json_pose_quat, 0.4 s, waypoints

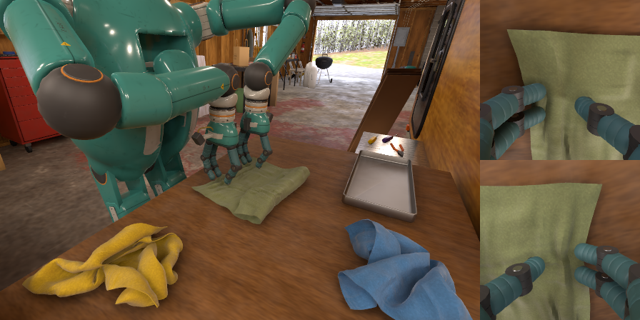R 314 -37 830, -1 0 -100, -99 14 1, 26, tips 0 -22 146, 12 21 147, -12 21 146. L 332 95 828, 0 -1 -100, 99 -15 0, 26, tips 0 22 146, 12 -21 147, -12 -21 147. Base. Camera 655 -511 1138, -47 78 -41, 85 53 3
{"right": {"position": [0.314, -0.037, 0.830], "rotation": [0.005, 0.654, -0.756, -0.002], "gripper": 0.026, "thumb": [0.000, -0.022, 0.146], "index": [0.012, 0.021, 0.147], "middle": [-0.012, 0.021, 0.146]}, "left": {"position": [0.332, 0.095, 0.828], "rotation": [0.003, 0.759, 0.651, -0.003], "gripper": 0.026, "thumb": [0.000, 0.022, 0.146], "index": [0.012, -0.021, 0.147], "middle": [-0.012, -0.021, 0.147]}, "base": [0.000, 0.000, 0.000]}

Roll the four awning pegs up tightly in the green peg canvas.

{"right": {"position": [0.315, -0.037, 0.819], "thumb": [0.000, -0.023, 0.146]}, "left": {"position": [0.331, 0.096, 0.818], "middle": [-0.012, -0.021, 0.146]}}
